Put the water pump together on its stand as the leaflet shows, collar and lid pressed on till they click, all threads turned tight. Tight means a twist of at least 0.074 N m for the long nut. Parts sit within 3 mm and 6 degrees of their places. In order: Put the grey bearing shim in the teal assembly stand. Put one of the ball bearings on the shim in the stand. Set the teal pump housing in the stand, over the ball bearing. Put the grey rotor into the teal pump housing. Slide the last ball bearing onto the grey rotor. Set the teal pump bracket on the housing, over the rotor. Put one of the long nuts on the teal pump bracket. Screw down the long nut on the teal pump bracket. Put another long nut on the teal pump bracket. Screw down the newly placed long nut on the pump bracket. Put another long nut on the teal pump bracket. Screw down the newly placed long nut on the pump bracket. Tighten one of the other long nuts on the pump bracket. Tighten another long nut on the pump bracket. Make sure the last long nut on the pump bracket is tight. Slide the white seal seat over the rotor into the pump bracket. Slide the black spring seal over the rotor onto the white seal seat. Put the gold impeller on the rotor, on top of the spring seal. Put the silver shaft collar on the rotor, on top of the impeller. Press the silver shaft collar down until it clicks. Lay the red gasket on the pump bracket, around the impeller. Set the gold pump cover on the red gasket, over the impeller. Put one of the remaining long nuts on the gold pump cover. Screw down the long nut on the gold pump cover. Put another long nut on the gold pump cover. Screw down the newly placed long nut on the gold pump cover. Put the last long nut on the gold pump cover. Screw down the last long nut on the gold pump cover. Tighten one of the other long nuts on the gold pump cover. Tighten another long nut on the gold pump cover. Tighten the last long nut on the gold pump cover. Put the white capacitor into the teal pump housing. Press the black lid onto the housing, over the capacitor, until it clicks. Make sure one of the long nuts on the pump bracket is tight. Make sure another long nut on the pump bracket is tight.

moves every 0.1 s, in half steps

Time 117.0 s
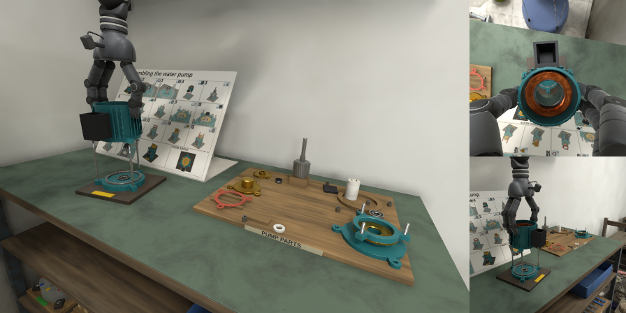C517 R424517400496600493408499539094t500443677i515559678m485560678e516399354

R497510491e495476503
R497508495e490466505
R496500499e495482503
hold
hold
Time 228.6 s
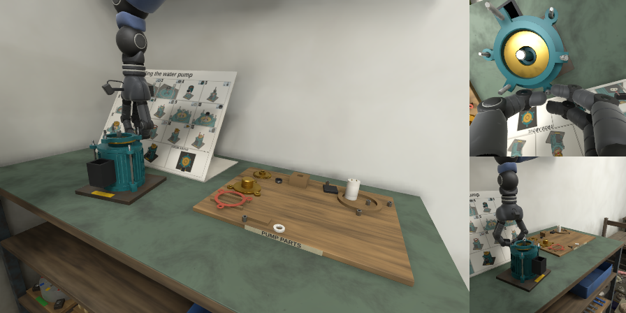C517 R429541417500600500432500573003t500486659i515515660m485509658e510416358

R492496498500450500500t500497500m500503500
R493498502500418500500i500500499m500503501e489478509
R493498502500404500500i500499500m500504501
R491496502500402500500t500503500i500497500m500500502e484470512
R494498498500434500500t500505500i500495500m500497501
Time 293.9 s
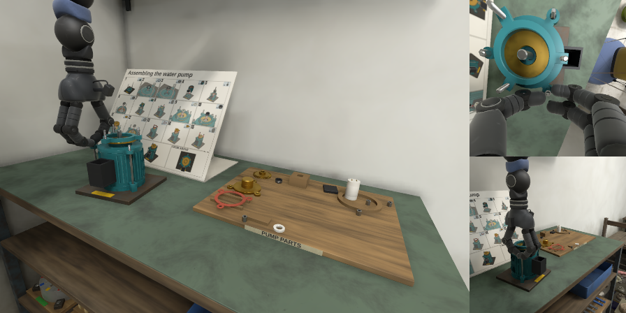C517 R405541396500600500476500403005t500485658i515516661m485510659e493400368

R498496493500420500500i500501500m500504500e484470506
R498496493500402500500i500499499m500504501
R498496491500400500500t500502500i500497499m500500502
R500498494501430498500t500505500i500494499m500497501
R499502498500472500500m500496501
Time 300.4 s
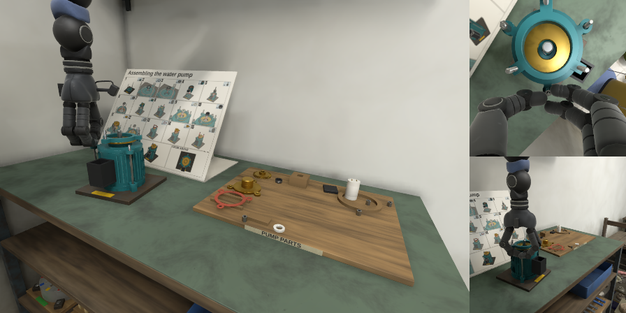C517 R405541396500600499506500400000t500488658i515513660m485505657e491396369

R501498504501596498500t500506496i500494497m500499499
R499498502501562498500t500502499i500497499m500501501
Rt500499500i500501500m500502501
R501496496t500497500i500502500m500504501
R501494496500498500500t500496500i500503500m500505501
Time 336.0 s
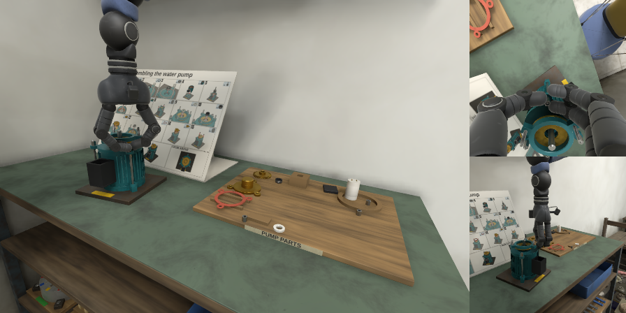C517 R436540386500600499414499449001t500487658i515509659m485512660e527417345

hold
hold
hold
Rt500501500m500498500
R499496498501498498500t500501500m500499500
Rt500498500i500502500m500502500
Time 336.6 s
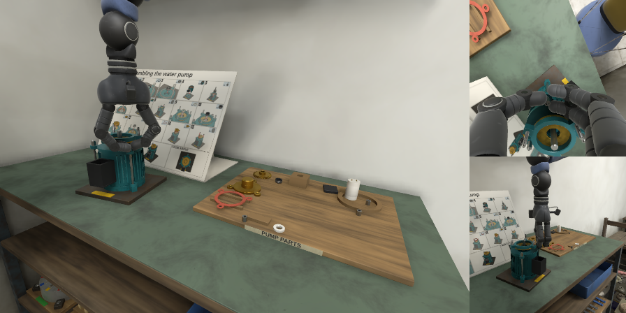C517 R436540386500600500413500450001t500487659i515509659m485513661e527418345

R496498499500494500500t500497500i500503500m500503499
R495500503500474500500t500495499i500505500m500504499
R496500507500452500500t500495500i500507500m500504500
R495500509500448500500t500497500m500502500
R492500506500454500500
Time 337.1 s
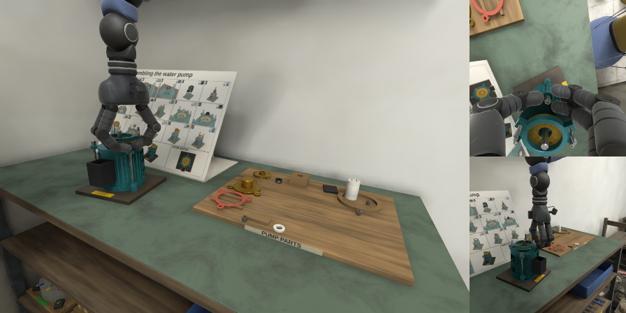C517 R436541387500600499431500428013t500481658i515516659m485517660e526417346

R481498501502472501500i500502501
R474498496
R488498492
R507498490e511496491
R516498482
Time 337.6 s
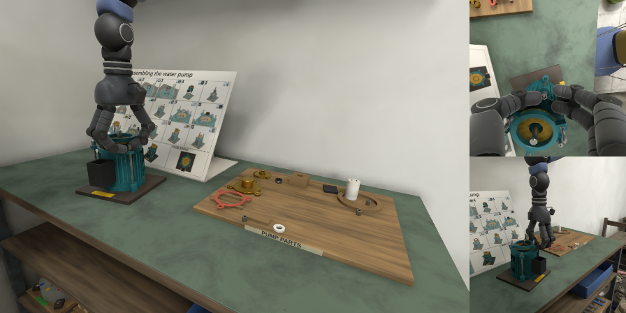C517 R434541387500600500440500420015t500479659i515517660m485517660e525416347

R512496474t500502499
R501498467t500503499
R496498470
R526498504t500504499
R556498537t500503499
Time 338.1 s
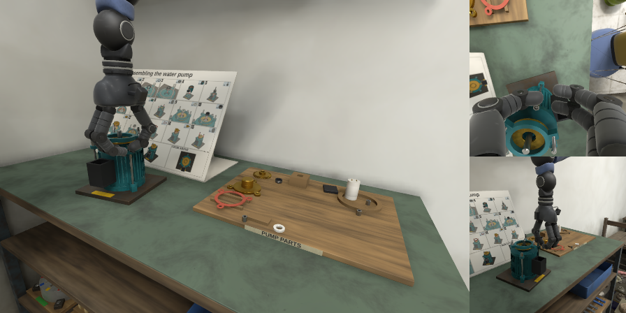C517 R437541383500600500440500420013t500482659i515518660m485517660e529416343

R537498530t500501500
R495498503t500499500
R471498500
R468496509
R477496520e480496519
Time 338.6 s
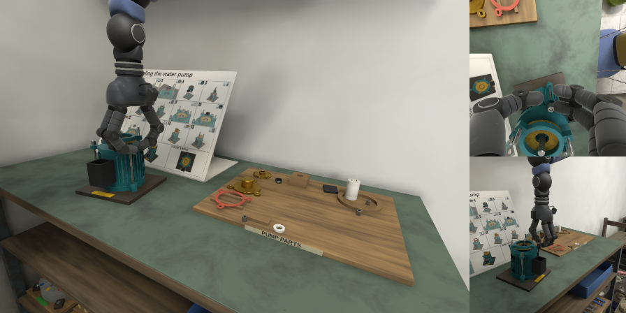C517 R439541387500600500441500420015t500482658i515518660m485520661e528416344

R486498521m500496499
R474498505
R461498484500500500500
R477496479
R503496482m500501500
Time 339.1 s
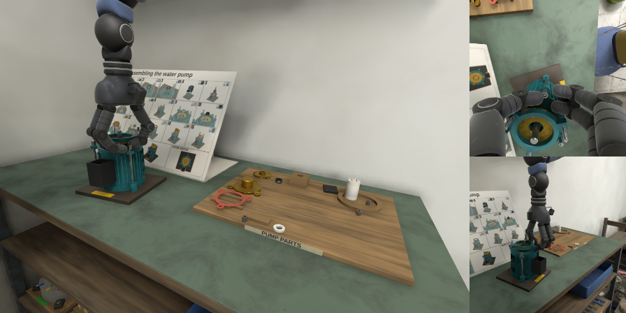C517 R433541387500600500441500420014t500480659i515518660m485517660e524416348

R514498481m500501500
R510498474
R499498466
R496498472t500503499
R525498505
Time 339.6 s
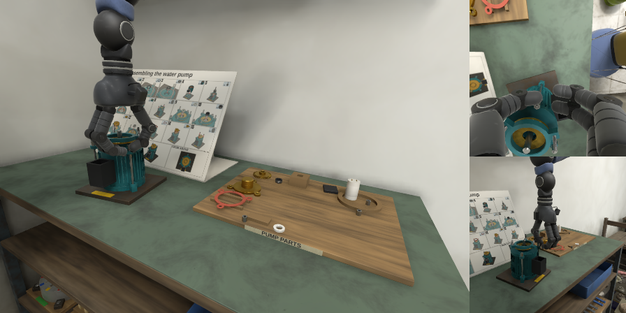C517 R435541382500600500440500420015t500480659i515518660m485517660e527416344

R556498537t500503499
R535498529t500501500
R495498503t500499500e494498505
R471498500e480498519
R468496509
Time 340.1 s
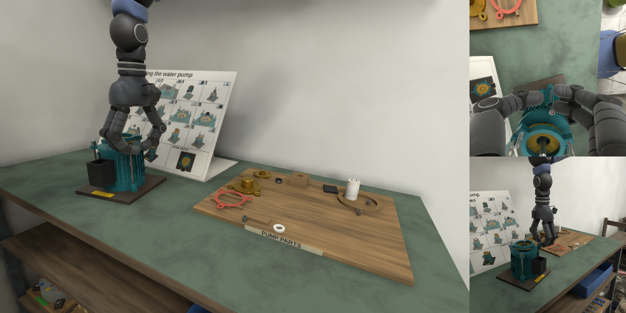C517 R440541386500600500441500419014t500481659i515518660m485519660e529415343

R477496520m500498499
R487498523
R488498507m500496499
R483498487m500495499
R486496485m500496499
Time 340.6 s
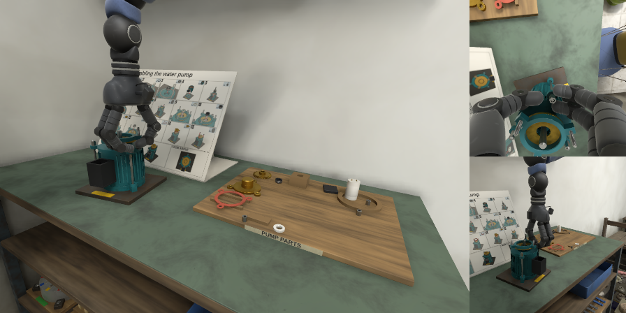C517 R436541389500600500441500420014t500481658i515518660m485517660e526416346

R492496491m500499500
Rm500501500
Rm500502500
R494498498
R482498497
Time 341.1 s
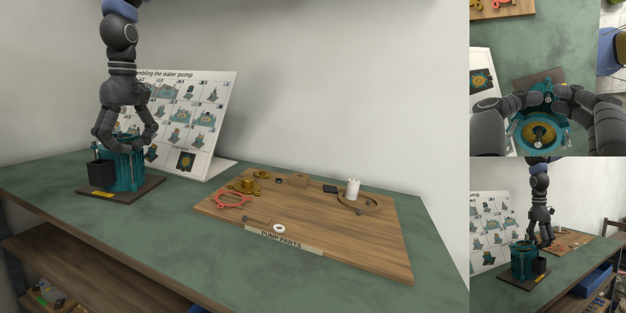C517 R435541388500600500441500420014t500481659i515518660m485517660e525416346

R474496496
R489496495
R507498490
R516498482
R512498474t500502499
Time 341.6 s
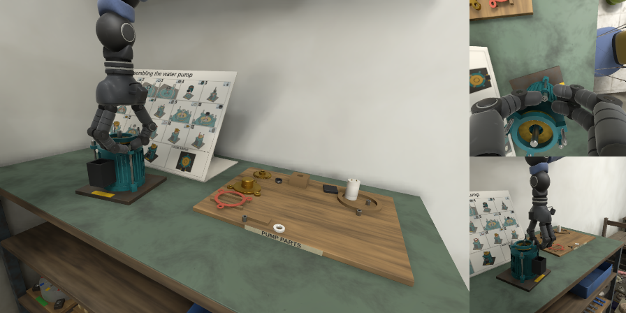C517 R434541386500600500441500420016t500479659i515518660m485518660e526416346

R499498466
R496498470t500503499
R525498505t500504499
R555498539e526486476
R535498529t500500499e515492486
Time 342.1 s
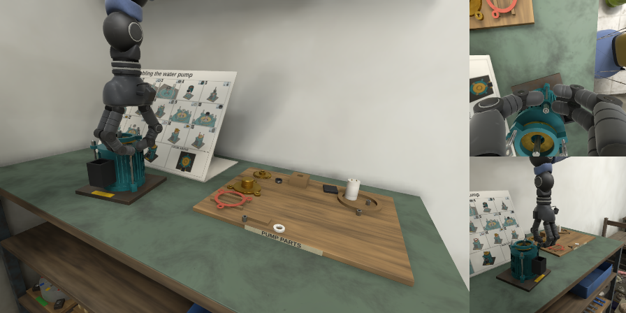C517 R441541386500600500441500420013t500482658i515518660m485518660e530415342

R495496503t500499500e498502501
R471496500e485502514
R468496509m500498500e477504520
R477496520
R485498523m500496499
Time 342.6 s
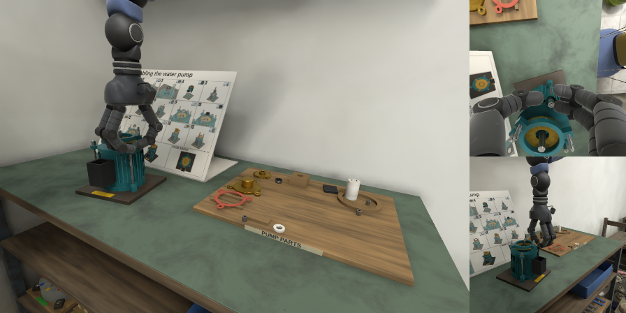C517 R438541387500600500441500419015t500482658i515518660m485520661e527415345

R474498505
R461498484m500496498
R477498479m500499499
R501496482m500501500
R514496481
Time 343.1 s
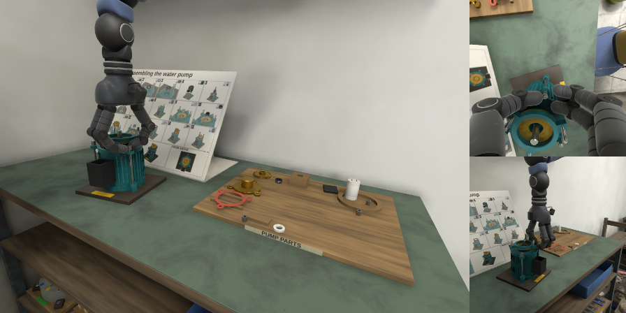C517 R434541387500600500440500420015t500480659i515518660m485516659e525416347

R512498474
R499498466
R496498472
R525498505t500503499
R556498537e526490474
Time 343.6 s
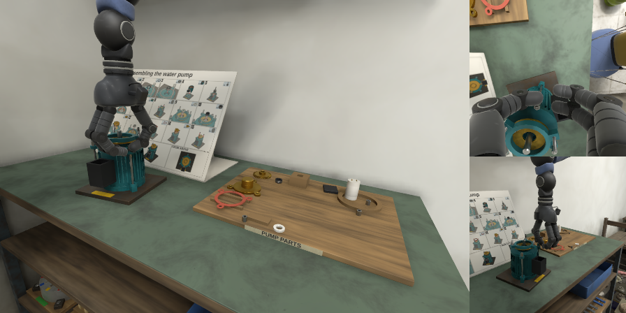C517 R437541383500600500440500420014t500481659i515518660m485517660e529416343

R535498529
R493498504t500499500
R471498500
R468496509
R477496520m500497499
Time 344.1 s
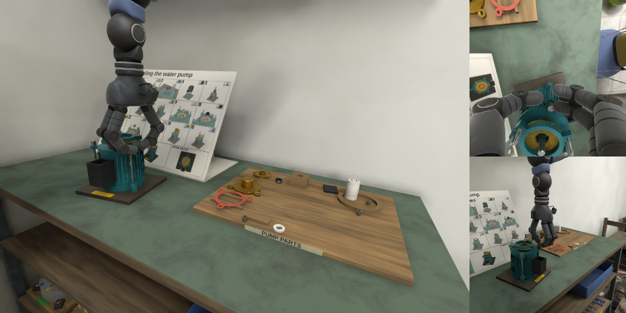C517 R439541387500600500441500419015t500481658i515518660m485520661e528416344

R485498523m500496499
R472498502
R460498482m500495499
R477496479m500499500
R503496484
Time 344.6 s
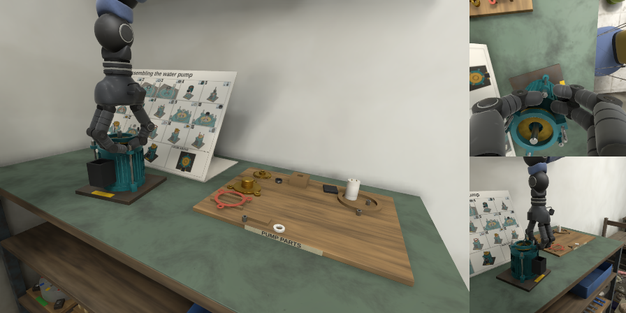C517 R433541387500600500440500420014t500480659i515518660m485516660e524417347

R514496481m500501500
R511498476m500501500
R501498469t500503499m500501500e511496491
R496498472e506500493
R524496505t500504499e518500482
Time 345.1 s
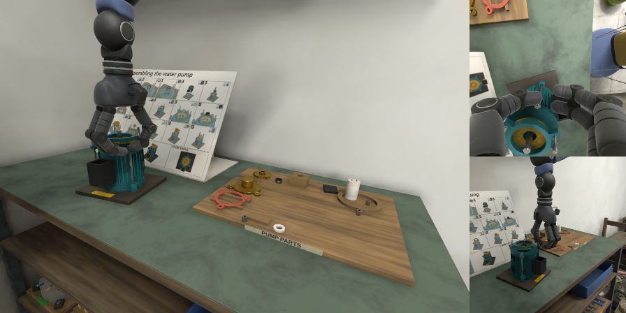C517 R435541382500600500440500420015t500480659i515518660m485517660e527416345

R556496537t500503499e529494471
R538500528t500501500e518498482
R494498505t500499500e497500503
R471498500
R466496509
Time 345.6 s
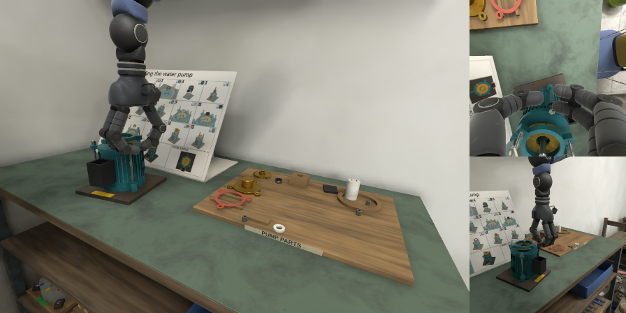C517 R440541386500600500441500419014t500482658i515518660m485519661e529415343

R467496511m500498499
R471498506
R483498501
hold
hold
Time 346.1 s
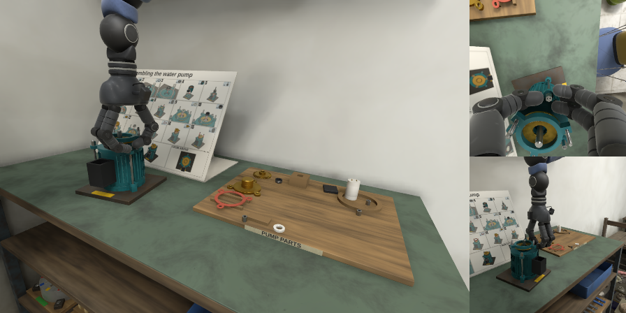C517 R435541388500600500441500420013t500481658i515518660m485517660e525416346

hold
R483496495
R473496494
R488498492
R507498490
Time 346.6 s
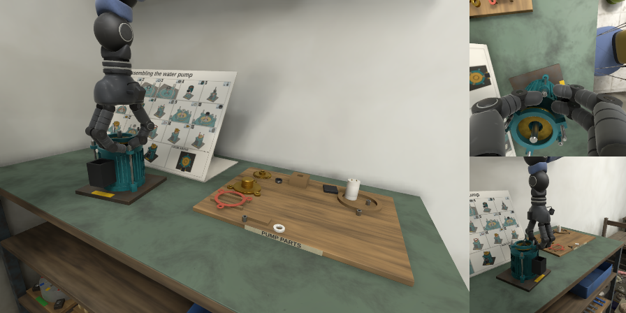C517 R433541387500600500440500420015t500480659i515518660m485517660e524416348

R514498481
R512498472
R501498467t500503499
R496498472
R524498505
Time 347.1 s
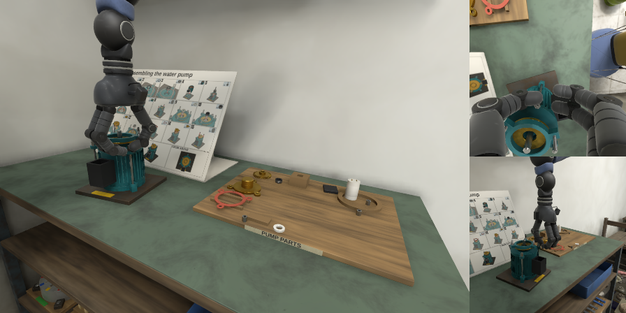C517 R435541381500600500440500420014t500481659i515518660m485517660e528417344

R556498537e526490474
R537498530t500499500e517488484
R494498505
R471496500m500499500
R468496509m500499500
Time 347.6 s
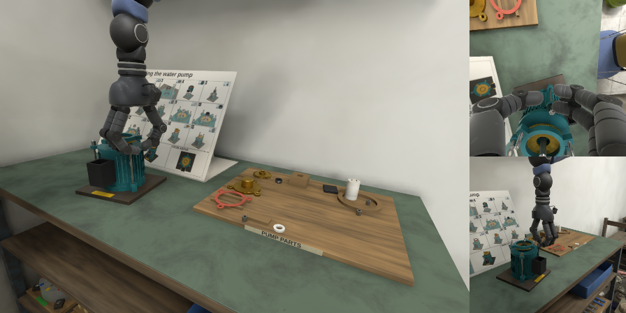C517 R441541386500600500441500419015t500481658i515518660m485519661e529415343

R477496520
R483496522m500496499
R472498504
R461498482m500495498
R477496479m500499499
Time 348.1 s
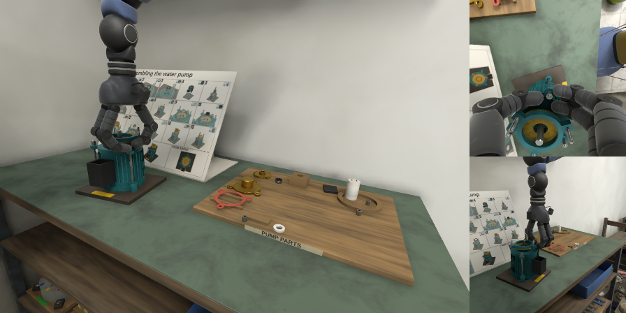C517 R433541388500600500441500420013t500481658i515518660m485517660e524416347

R503496484m500501500
R514498481
R510498474
R499498468t500503499
R496498472
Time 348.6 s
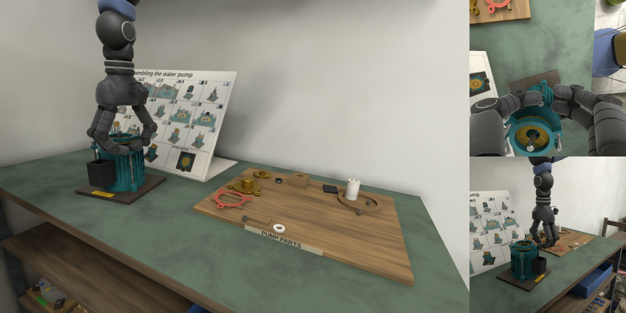C517 R435541383500600500440500420016t500479659i515518660m485517660e527417345

R525498505t500504499
R556498537t500503499e529490473
R535498529t500501500e515492486
R495498503t500499500e494498505
R471496500
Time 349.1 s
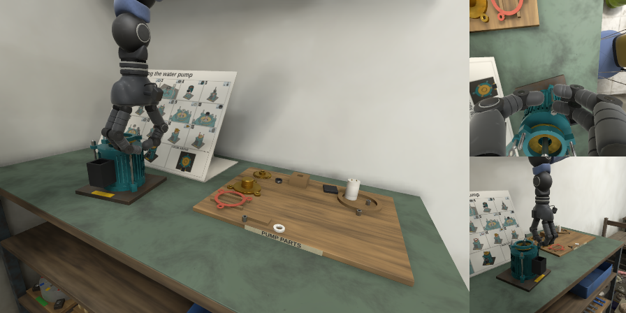C517 R442541386500600500441499420013t500482658i515518660m485518660e530415342

R468496509
R472496523
R484498525m500497499
R485498508
R483498487m500495498
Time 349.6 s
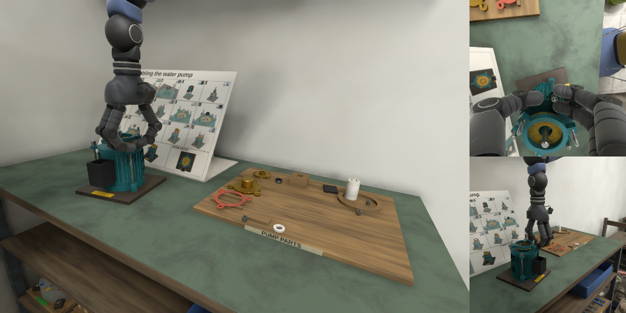C517 R437541390500600500441500419014t500481658i515518660m485519661e526415346

R486498483
R492496491m500499500
Rm500501500
hold
R494498498
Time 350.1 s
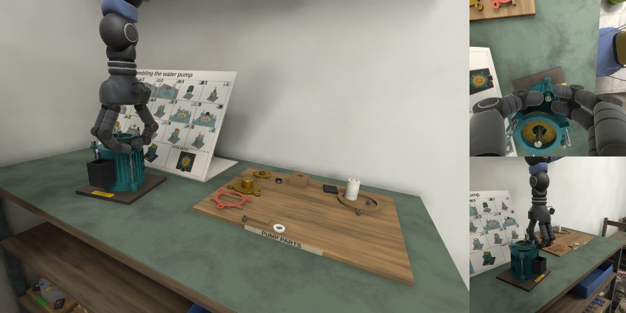C517 R435541388500600500441500420013t500481658i515518660m485517660e525416346

R484498497
R476498495
R490498493
R507498490
R514498481
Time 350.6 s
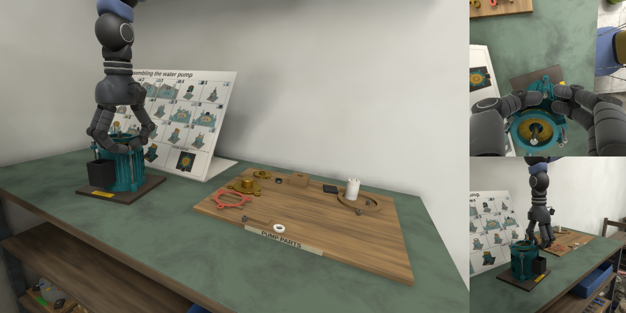C517 R434541387500600500440500420015t500480659i515518660m485517660e525416347

R510496474
R501498467
R496498472t500504499
R524498505
R556498537t500503499e529490473
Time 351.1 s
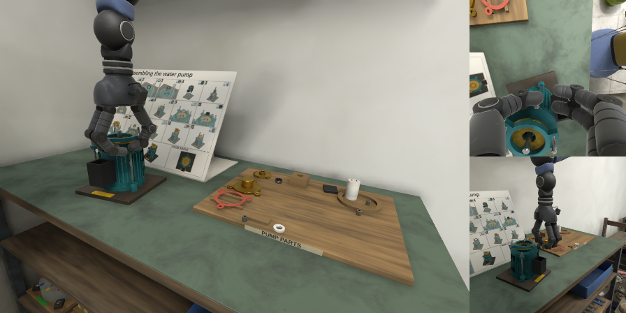C517 R437541383500600500440500420013t500482659i515518660m485517660e529417343

R537498530t500499500e515492486
R495498503e494498505
R471496500
R468496509m500498500
R475496522m500497500
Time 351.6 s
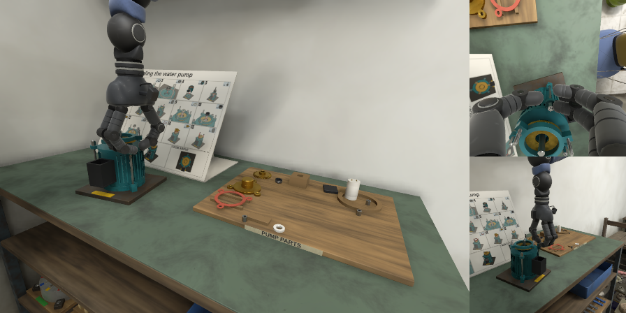C517 R439541387500600500441500419015t500481659i515518660m485520661e528415344

R487498523m500496499
R488498507m500495498
R483498487m500495498
R486496483m500498499
Rm500501500
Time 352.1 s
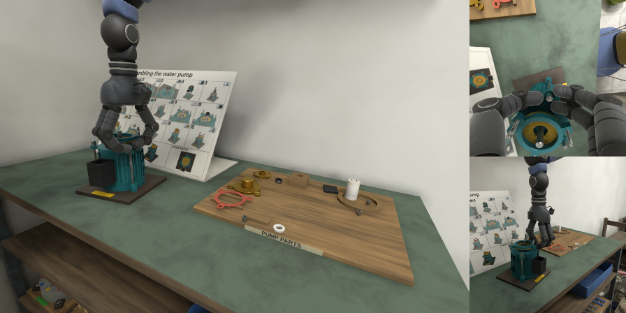C517 R435541388500600500441500420013t500481659i515518660m485516660e526416346

hold
hold
R503498497500462500500
R510496495500426500500t500502499i500498499m500498499
R507498496500440500500t500505500i500495500m500495500e505482497
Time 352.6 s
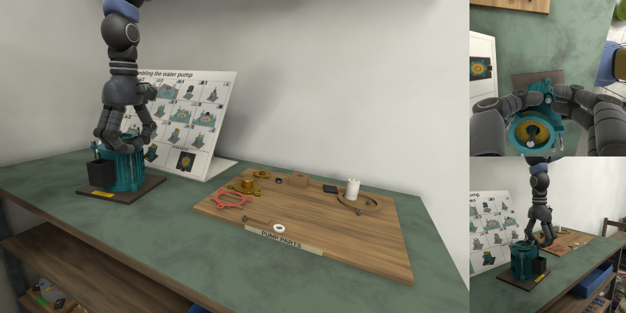C517 R436541387500600500465500406013t500481658i515517660m485517660e526415346

R501500498i500495500
Rt500504500i500495500m500496500
R499498498500506500500t500504500i500495500m500501500
R497498495500534500500i500495500m500501500
R496498493501570498500t500499500i500499500m500499500
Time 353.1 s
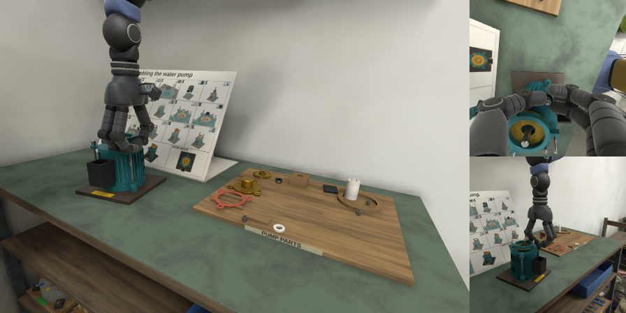C517 R437541387500600500464500407002t500487659i515510660m485514660e526414346

R492498491501590498500t500502498i500499499m500496499
R490498493500594500500t500505496i500497497m500494497e504520495
R492498493500582500500t500504497i500497498m500496498
R493496496500546500500t500501500i500500501m500500499
Rt500499501i500503502m500502500
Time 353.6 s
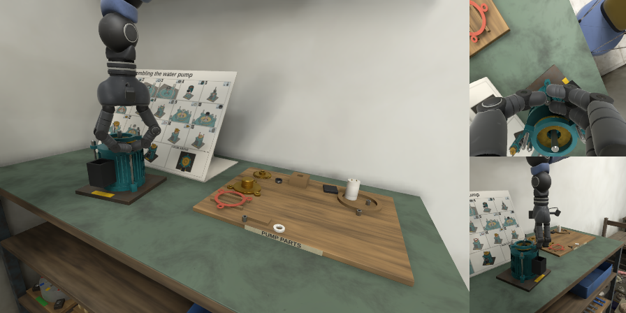C517 R436541386500600500412500453001t500486658i515507658m485513660e527418345

R497494497t500497500i500505501m500504500
R498494499500486500500t500497500i500504501
R499496502500450500500m500501501
R503498503500420500500i500504500m500499500
R503498505500408500500e499482502
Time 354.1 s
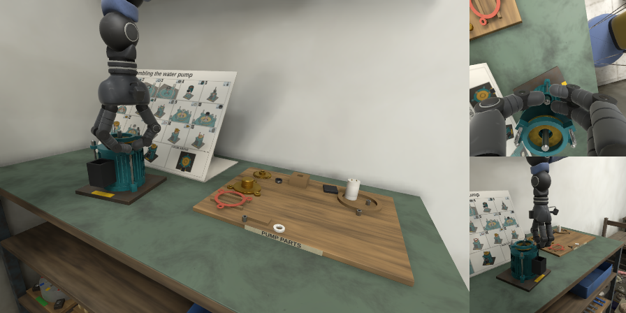C517 R436541386500600500432500427008t500483659i515512660m485516660e527417345

R503496505500406500500t500502500i500499500
R501498502500430500500t500506500i500495500m500495500
R500502500500470500500
Rt500505500i500495500m500495500
Rt500501499i500500499m500499499
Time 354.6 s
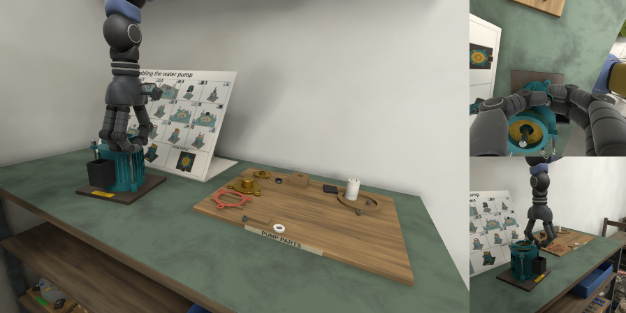C517 R437541387500600499474499403001t500488660i515509660m485513661e526414346

R495498496501526498500t500504496i500498498m500496497e505504497
R493498494501566498500t500506495i500497497m500494496
R492498493500588500500t500506496e506518493
R492498491500594500500t500506496e507522492
R492496491500588500500t500505497m500495498e504520493
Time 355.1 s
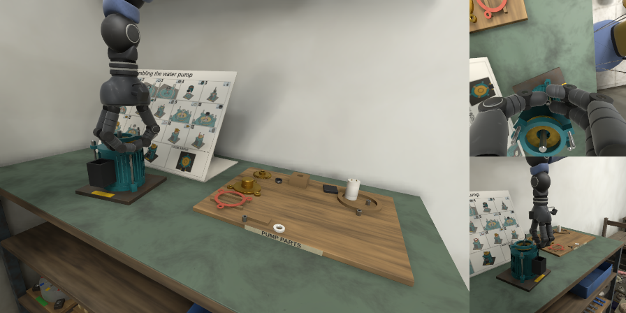C517 R436541386500600500425500433000t500488658i515506657m485513660e527417345

R492496493500556500500t500502499m500498499
Rt500499500i500502501m500501500
R495496496500500500500t500498500i500503501m500502500e499490502
R496494499500490500500t500497500i500504501m500503500e496472507
R499494502500462500500i500503500e493464508
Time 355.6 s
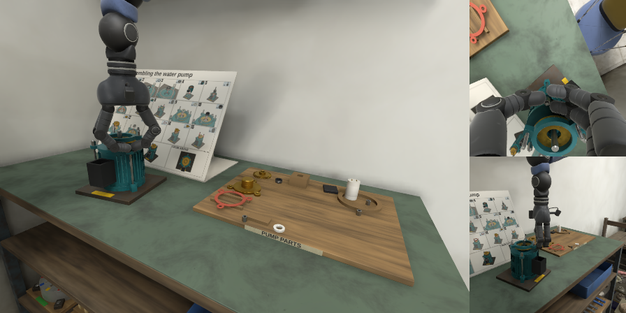C517 R436541386499600500413499451004t500485659i515508658m485515660e526416346

R504496501501434498500m500500499
R503498503500418500500m500499500e496474505
R503500503500410500500i500504501
R503496505500414500500t500506500i500498502m500495500
R499496502500450500500i500498502
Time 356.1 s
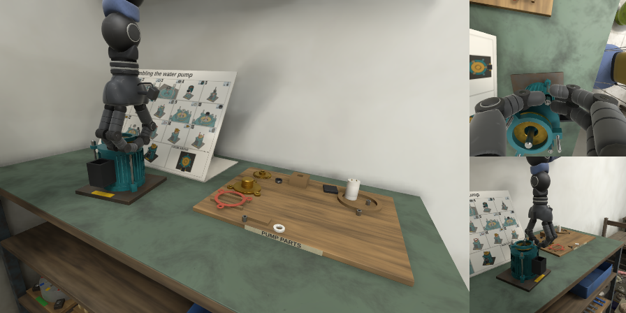C517 R437541387500600500468500405005t500485659i515511659m485514660e525408347

Rt500505500m500499500
Rt500501499i500501500m500499499
R497502497500512500500t500503497i500499499m500496498
R495502494500546500500t500506495i500496497m500493496
R494500492500578500500t500508495i500495497m500492496e506518493
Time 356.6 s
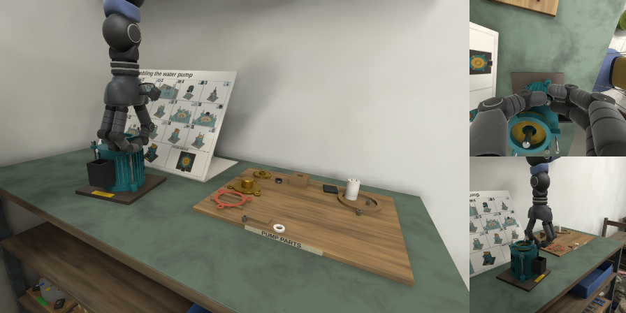C517 R437541387500600500460500408001t500487658i515508659m485514660e525410347

R492498491500592500500
R490498491500596500500
R492498491500574500500t500504498m500496498
R494498492500534500500t500500499i500501501m500501500
Rt500498500i500503501m500503500
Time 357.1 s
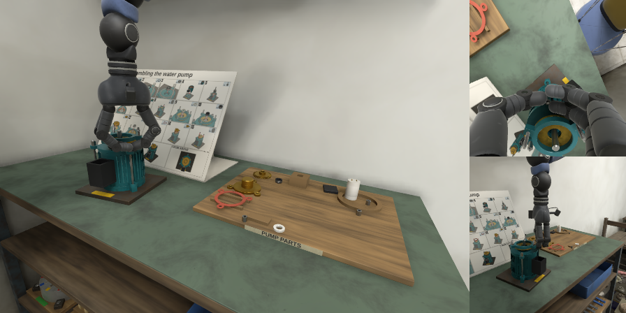C517 R436541386499600500412499453000t500487659i515505657m485513660e526414346

R497496497t500497500i500505501m500504501
R498494499i500504500m500503500
Rm500501500
Rt500499500i500504501m500499500
Ri500504502
